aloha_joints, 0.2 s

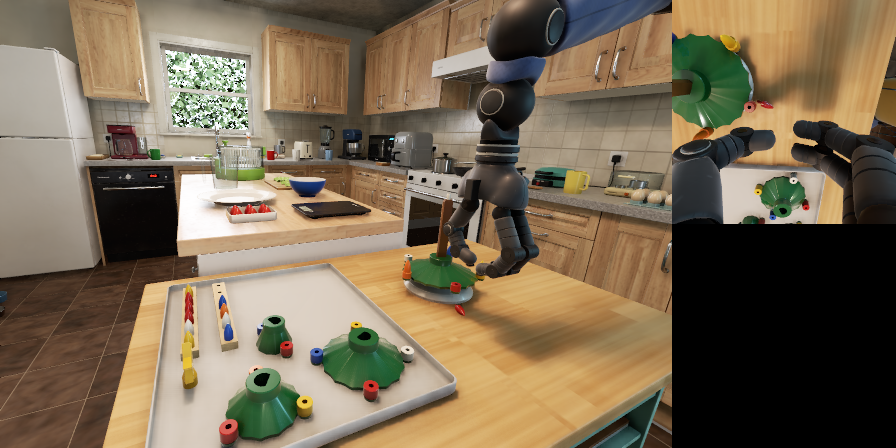R joints 120 48 -126 134 -68 6 10, 556 -261 113, 0 0 -100, -94 33 0, 19, tips 0 -21 158, 15 20 160, -15 20 160. Torso joints 663. Base. Camera 370 261 318, 69 -67 -26, -69 -72 3
[2.099, 0.840, -2.196, 2.334, -1.186, 0.103, 0.171, 0.12, 0.000, -0.021, 0.158, 0.015, 0.020, 0.160, -0.015, 0.020, 0.160, 0.663, 0.000, 0.000, 0.000]

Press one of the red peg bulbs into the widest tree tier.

[2.096, 0.844, -2.204, 2.320, -1.181, 0.110, -0.005, 0.13, 0.000, -0.022, 0.159, 0.015, 0.021, 0.160, -0.015, 0.021, 0.160, 0.663, 0.000, 0.000, 0.000]
